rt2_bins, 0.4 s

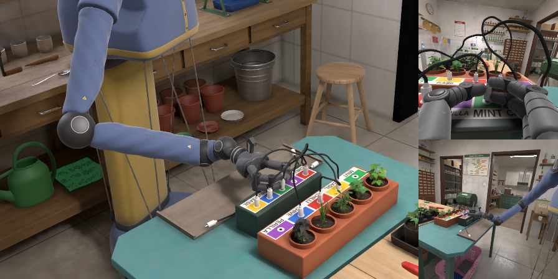R 825 -454 894, 94 -34 -3, -34 -94 3, 3, tips 0 -15 159, 15 9 160, -15 14 160. Base. Camera 1501 -1843 1878, -49 73 -47, 85 52 -7

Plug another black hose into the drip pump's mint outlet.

0 127 128 120 128 128 128 255 128 128 128 128 128 128 128 128 128 128 128 128
